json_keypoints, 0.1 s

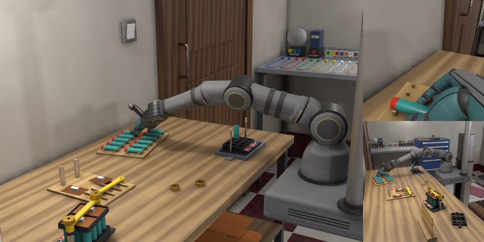R 768 -14 21, 70 16 -69, 22 -97 0, 7, tips 13 25 105, 13 53 106, 6 36 63. Base. Camera -227 1263 573, 50 -81 -30, -86 -52 -3
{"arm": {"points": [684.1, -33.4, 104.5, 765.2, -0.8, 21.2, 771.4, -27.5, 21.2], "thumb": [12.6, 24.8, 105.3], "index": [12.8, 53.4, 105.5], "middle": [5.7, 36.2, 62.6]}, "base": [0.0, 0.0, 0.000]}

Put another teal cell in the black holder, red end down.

{"arm": {"points": [684.0, -34.1, 104.2, 766.1, -5.1, 21.1, 770.6, -24.6, 21.1], "thumb": [13.0, 24.0, 104.0], "index": [13.8, 47.4, 105.5], "middle": [5.7, 36.2, 62.8]}}
